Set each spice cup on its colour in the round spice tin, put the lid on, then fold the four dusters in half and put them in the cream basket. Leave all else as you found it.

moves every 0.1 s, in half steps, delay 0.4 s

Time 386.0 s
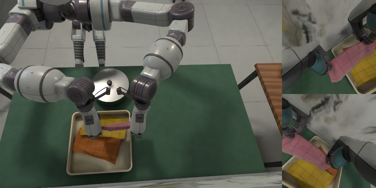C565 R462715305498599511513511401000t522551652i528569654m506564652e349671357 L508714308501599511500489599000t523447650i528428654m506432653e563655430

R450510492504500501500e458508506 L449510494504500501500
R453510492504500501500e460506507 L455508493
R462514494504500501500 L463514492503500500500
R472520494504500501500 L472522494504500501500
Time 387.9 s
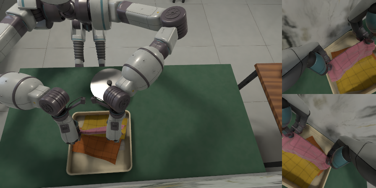C565 R438724301497598519513519403000t522551652i528569654m506564652e328678359 L483722304500598519501481598000t523447650i528428654m506432653e551650413

hold
R500504500 L498502499
R501508498503500500500 L501508498
R501516496 L501516496503500500500e500514493
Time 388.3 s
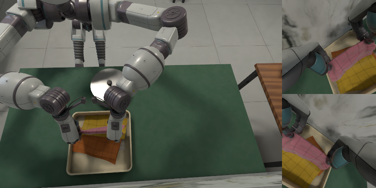C565 R438724302497598519513519403000t522551652i528569654m506564652e329678359 L484722304500598519501481598000t523447650i528428654m506432653e551650414

R499522494503500500500 L501522496504500501500e497512490
R500526493504500501500 L500526493504500501500e496510489
R500524490504500501500 L500524490504500501500
R501522486504500501500 L501522486
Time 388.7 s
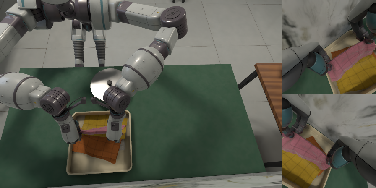C565 R438725302497598520513520403000t522551652i528569654m506564652e329678359 L484723304501598519501481598000t523447650i528428654m506432653e551650413

R501522483e510506497 L502520481503500500500
R500518480503500500500e510506497 L500518480503500500500
R501516478503500500500e512506497 L501518478503500500500
R501516478503500500500 L501514478503500500500
